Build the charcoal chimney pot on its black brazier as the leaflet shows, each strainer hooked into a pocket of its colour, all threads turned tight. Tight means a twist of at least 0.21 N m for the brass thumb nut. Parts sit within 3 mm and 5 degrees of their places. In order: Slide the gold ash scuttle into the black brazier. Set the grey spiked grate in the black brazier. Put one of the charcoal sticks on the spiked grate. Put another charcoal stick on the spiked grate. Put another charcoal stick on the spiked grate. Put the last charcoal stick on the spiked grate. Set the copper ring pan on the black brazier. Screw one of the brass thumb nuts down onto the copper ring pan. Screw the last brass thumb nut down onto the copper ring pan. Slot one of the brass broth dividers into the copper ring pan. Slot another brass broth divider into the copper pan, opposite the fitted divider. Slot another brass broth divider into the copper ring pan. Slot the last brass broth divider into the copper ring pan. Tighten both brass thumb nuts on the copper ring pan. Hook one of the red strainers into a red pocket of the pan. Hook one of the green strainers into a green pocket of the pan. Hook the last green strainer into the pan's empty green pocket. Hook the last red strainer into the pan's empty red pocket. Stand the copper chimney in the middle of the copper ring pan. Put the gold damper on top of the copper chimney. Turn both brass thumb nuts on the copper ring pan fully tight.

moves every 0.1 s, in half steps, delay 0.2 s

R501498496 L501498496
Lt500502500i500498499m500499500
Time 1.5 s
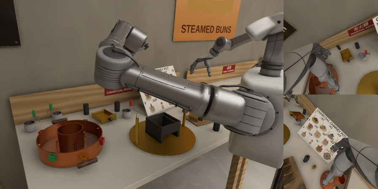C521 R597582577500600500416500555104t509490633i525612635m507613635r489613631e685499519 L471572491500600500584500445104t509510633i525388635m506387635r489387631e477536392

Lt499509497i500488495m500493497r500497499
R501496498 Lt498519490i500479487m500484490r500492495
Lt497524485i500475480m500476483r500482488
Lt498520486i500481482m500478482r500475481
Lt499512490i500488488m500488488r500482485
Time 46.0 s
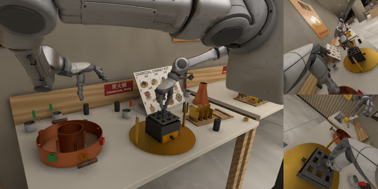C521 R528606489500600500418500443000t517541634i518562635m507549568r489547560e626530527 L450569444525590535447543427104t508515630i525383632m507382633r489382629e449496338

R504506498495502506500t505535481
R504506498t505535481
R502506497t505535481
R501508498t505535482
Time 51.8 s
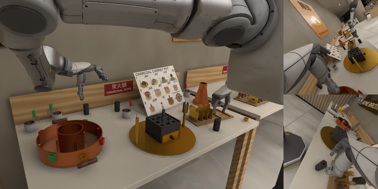C521 R609618507500600500406500466029t514520634i516582635m507547580r489543571e700517507 L450569444525590535447543427104t508515630i525383632m507382633r489382629e449496338

R498500499
hold
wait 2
R501520498
R500540500
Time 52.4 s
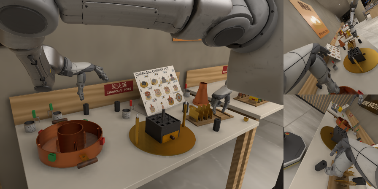C521 R609618507500600500406500466029t514520634i516582635m507547580r489543571e699517508 L450569444525590535447543427104t508515630i525383632m507382633r489382629e449496338

R500550500
R500548500
R501542498
R501532498
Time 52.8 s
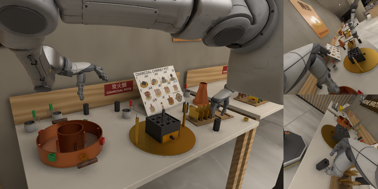C521 R609625507500600500406500466029t514520634i516582635m507547580r489543571e698523507 L450569444525590535447543427104t508515630i525383632m507382633r489382629e449496338

R501518498
hold
hold
R501498498
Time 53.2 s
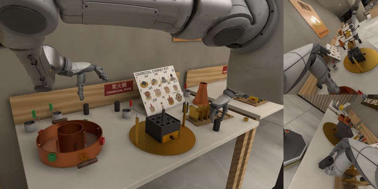C521 R609632507500600500406500466029t514520634i516582635m507547580r489543571e697529506 L450569444525590535447543427104t508515630i525383632m507382633r489382629e449496338

Rt500501500i500499500
Rt501504500i500496500
hold
Ri500496500
Rt501503500i500496500
Ri500496500
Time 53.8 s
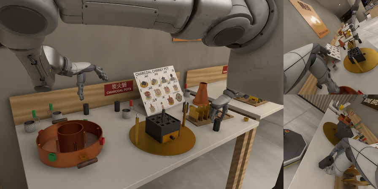C521 R609632507500600500406500466026t514522634i516579635m507547580r489543571e697529506 L450569444525590535447543427104t508515630i525383632m507382633r489382629e449496338

Rt501503500i500496500
Ri500496500
Rt501503500i500496500
Ri500496500
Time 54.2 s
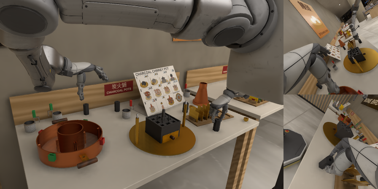C521 R609632507500600500406500466020t514525634i516574635m507547580r489543571e697529506 L450569444525590535447543427104t508515630i525383632m507382633r489382629e449496338

Rt500499500i500499500
Rt500508499i501491498m500500499r500500499
Rt501518495i502482494m500500496r500500497
Rt502526492i503476491
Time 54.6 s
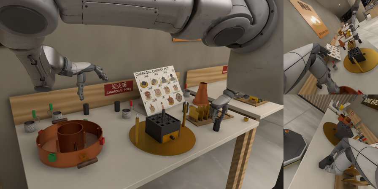C521 R609632507500600500406500466018t514526634i516572636m507547580r489543571e697529506 L450569444525590535447543427104t508515630i525383632m507382633r489382629e449496338

Rt502524493i504477492m500500496r500500497
Rt502525493i504476492m500500497r500500497
R501494498t502525493m500500497r500500497
R500476497t502525492m500500497r500500497
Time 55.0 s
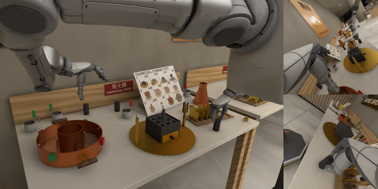C521 R609632507500600500406500466015t515528634i517570635m507547575r489543568e697529506 L450569444525590535447543427104t508515630i525383632m507382633r489382629e449496338

R495454496500498500500t502525492i504476491m500500497r500501497
R488426496500496500500t502525492m500500497r500501497
R478408493500494500500t502524492m500500497r500501497
R463402489500492500500t502524492m500501497
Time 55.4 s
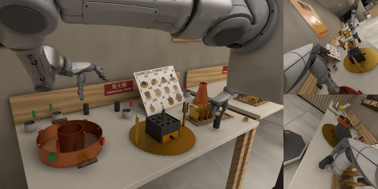C521 R608626507500600500406500465015t515528634i516570635m507547572r489544564e697525507 L450569444525590535447543427104t508515630i525383632m507382633r489382629e449496338

R449406483500490500500t501524492r500501498
R436412481498492499500t501524493
R429422477498492499500t501524493r500502499
R418432475499492502500t501524492
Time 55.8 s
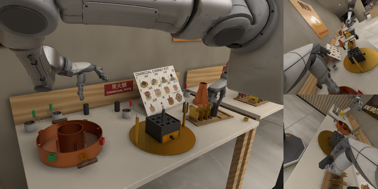C521 R599606504500600501408500460015t515528634i516570635m507548568r489545561e695512512 L450569444525590535447543427104t508515630i525383632m507382633r489382629e449496338

R411440474499492502500t501525492
R405450472499492502500t501525492
R404460471500492500500t501525492
R402470469500492500500t501525492e394510539
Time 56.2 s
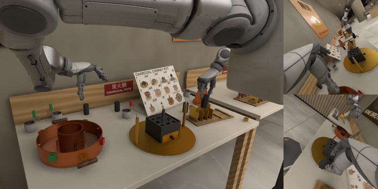C521 R581592499500600501411500455015t515528634i516570635m507548568r489547560e683508520 L450569444525590535447543427104t508515630i525383632m507382633r489382629e449496338

R399476470500492500500t501525492e387510534
R398484469499492502500t501525492e388514527
R398490469499492502500t501525492
R399498470500492503500t501524492
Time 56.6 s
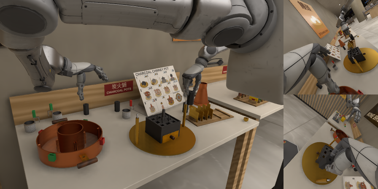C521 R559587493500600501414501450015t515528634i516570635m507548568r489547560e661510529 L450569444525590535447543427104t508515630i525383632m507382633r489382629e449496338

R405504472502492501500t501524492
R433520478502494501500t501525492
R464536487t501524492
R488546496500498503500t501524493
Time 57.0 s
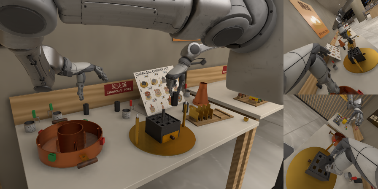C521 R538587487501600500417501444015t515528634i516570635m507548568r489547560e638514531 L450569444525590535447543427104t508515630i525383632m507382633r489382629e449496338

R501546498t501524493
R506536499t501524492
R503524500t501525492
R501512498t501525492
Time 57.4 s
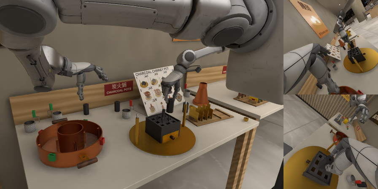C521 R535596486500600500418500443015t515528634i516570635m507548568r489547560e632521530 L450569444525590535447543427104t508515630i525383632m507382633r489382629e449496338

R503504500t500525492
R503500500t500524492
Rt500524492
Rt500525492
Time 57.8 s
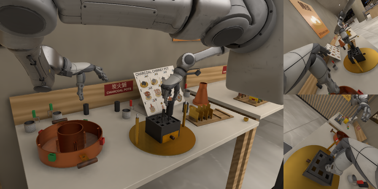C521 R535600486500600501418500443015t515528634i516570635m507548568r489547560e631523529 L450569444525590535447543427104t508515630i525383632m507382633r489382629e449496338

Rt500525492
Rt500524493
Rt500524493
Rt500524492
R506496499t500525492
Rt500525492
Rt500525492
Rt500525492
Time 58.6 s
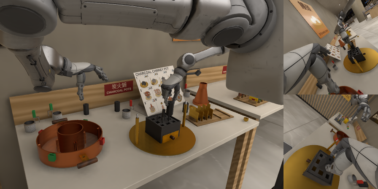C521 R535599486500600501418500443015t515528634i516570635m507548568r489547560e632523529 L450569444525590535447543427104t508515630i525383632m507382633r489382629e449496338

Rt500525492
R503502500t500525492
R502506501497500500500t500525492
R499508502t500525492
R500510500t500525492
R503510500t500525492
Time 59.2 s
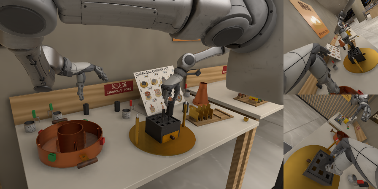C521 R535600486500600500418500443015t515528634i516570635m507548568r489547560e632524529 L450569444525590535447543427104t508515630i525383632m507382633r489382629e449496338

R504510498t500525492
R504508498t500525492
R503508500t499525492
R503510500t499525492
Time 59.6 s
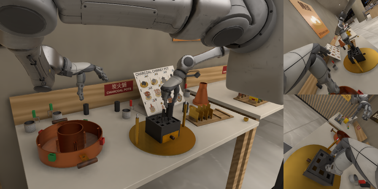C521 R535603486500600499418499443015t515528634i516570635m507548568r489547560e632526528 L450569444525590535447543427104t508515630i525383632m507382633r489382629e449496338

R501510498t499525492
R501510498t499525492
R504510498t499525492
R504510498t499525492
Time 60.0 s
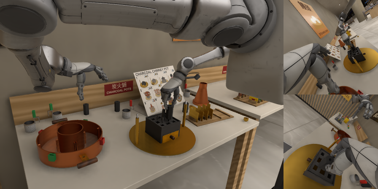C521 R535605486500600499418499443015t515528634i516570635m507548568r489547560e631528528 L450569444525590535447543427104t508515630i525383632m507382633r489382629e449496338

R504510498t499525492
R503510500t499525492
R503510500t499525492
R503506500t499525492
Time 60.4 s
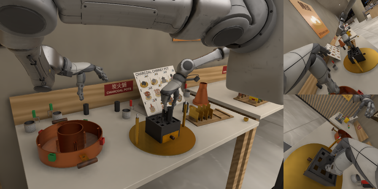C521 R535608486500600499418499443015t515528634i516570635m507548568r489547560e631529527 L450569444525590535447543427104t508515630i525383632m507382633r489382629e449496338

R503502500t499525492
Rt499525492
Rt499525492
Rt499525492
Rt499513497i502487496
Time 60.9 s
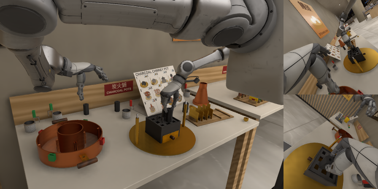C521 R535609486500600499418499443015t515528634i516570635m507548568r489547560e631531527 L450569444525590535447543427104t508515630i525383632m507382633r489382629e449496338

Rt500499500i500499500
Ri500501500
hold
Rt500500499i500501500
Rt500499500
Rt499495500i500505500m500500501
Rt498492501i500511500m500499506r500498505
Rt499494500i500509500m499498508r500497507
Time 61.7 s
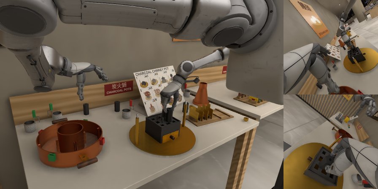C521 R535609486500600499418499443019t514525633i516573635m507548568r489547560e631531527 L450569444525590535447543427104t508515630i525383632m507382633r489382629e449496338

Rt499498500i500505500m499499508r500497507
Rm499500506r500499506
hold
Rr500500503
